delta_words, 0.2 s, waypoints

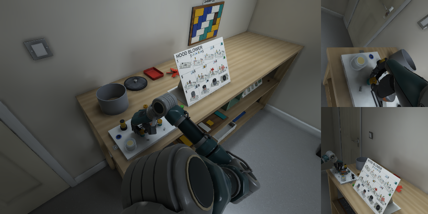R -84 562 438, 3 100 9, -97 0 26, 12, tips 8 34 123, 24 59 124, 3 63 124, -10 43 56, -22 42 51. Base. Head -83 43. Camera 1489, 0 68 73, 100 0 0

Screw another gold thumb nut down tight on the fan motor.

R right 1 away 1 ccw 2 open 3t499498500i500502500m500501500r500499500l500500500 B500500500 E500500
